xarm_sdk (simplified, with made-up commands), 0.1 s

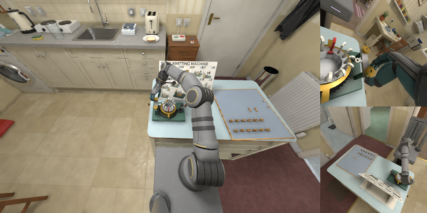R 498 199 124, 1 1 -100, -70 71 0, 31, tips 12 17 104, 20 61 105, 5 61 105. Base. Camera 14 161 699, 58 1 -81, 2 -100 0
arm.set_servo_cartesian([497.5, 199.3, 124.0, 180.0, 0.5, -135.3])
arm.set_gripper_position(327)
arm.move_thumb(12.2, 17.4, 104.0)
arm.move_index(19.8, 60.8, 104.8)
arm.move_middle(5.3, 61.2, 105.5)
base.move(0.0, 0.0, 0.0)

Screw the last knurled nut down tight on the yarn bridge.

arm.set_servo_cartesian([496.8, 198.2, 124.1, 179.9, 0.3, -134.4])
arm.set_gripper_position(324)
arm.move_thumb(12.3, 17.4, 104.0)
arm.move_index(19.7, 60.2, 104.8)
arm.move_middle(5.3, 61.7, 104.8)
base.move(-0.1, -0.1, 0.0)
